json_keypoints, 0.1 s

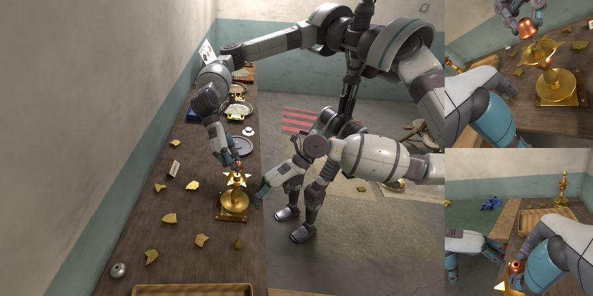R 707 190 250, -47 35 -81, 61 80 -1, 13, tips 21 34 153, 23 79 155, 9 56 79. L 605 300 143, 0 0 -100, -100 0 0, 119, tips 22 14 152, 30 -130 154, 6 -130 154. Base. Camera 1062 763 839, -36 -70 -61, -90 43 4
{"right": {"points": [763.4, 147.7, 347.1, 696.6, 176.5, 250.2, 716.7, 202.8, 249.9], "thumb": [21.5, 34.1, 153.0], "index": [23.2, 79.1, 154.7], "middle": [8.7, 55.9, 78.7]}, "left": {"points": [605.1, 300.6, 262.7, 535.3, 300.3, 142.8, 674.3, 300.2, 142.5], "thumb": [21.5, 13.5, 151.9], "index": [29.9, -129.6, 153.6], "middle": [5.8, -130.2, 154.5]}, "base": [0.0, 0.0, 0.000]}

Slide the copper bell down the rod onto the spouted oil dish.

{"right": {"points": [763.3, 147.7, 342.0, 700.6, 181.7, 245.1, 712.7, 197.6, 244.8], "thumb": [24.6, 54.0, 147.8], "index": [26.5, 59.1, 147.8], "middle": [8.7, 56.0, 78.8]}, "left": {"points": [605.1, 300.7, 262.9, 535.3, 300.4, 143.1, 674.3, 300.4, 142.8]}, "base": [-0.1, -0.1, 0.000]}
